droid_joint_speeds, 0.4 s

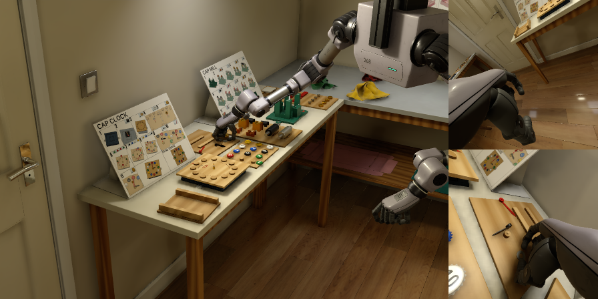R joints -18 43 84 19 -36 43, 368 -601 5, 0 0 -100, 86 -51 0, 10, tips 15 28 108, 22 64 109, 5 43 74, -11 40 66, -27 38 59. L joints -35 36 125 37 -48 -14, 300 331 57, 0 0 -100, -87 50 0, 28, tips 16 -17 109, 24 -76 110, 5 -43 74, -11 -40 65, -27 -38 59. Torso joints 619. Base. Camera 1546 1363 1037, -47 -78 -42, -86 51 0

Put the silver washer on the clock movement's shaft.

[0.00, -0.01, -0.01, 0.00, 0.00, -0.01, 0.97, 0.000, 0.007, 0.000, -0.002, -0.018, 0.000, 0.000, 0.000, 0.000, 0.000, 0.000, 0.000, 0.000, 0.000, 0.000, 0.00, 0.00, 0.00, 0.00, 0.00, 0.00, 0.71, 0.000, 0.000, 0.000, 0.000, 0.000, 0.000, 0.000, 0.000, 0.000, 0.000, 0.000, 0.000, 0.000, 0.000, 0.000, 0.000, 0.000, 0.000, 0.000]
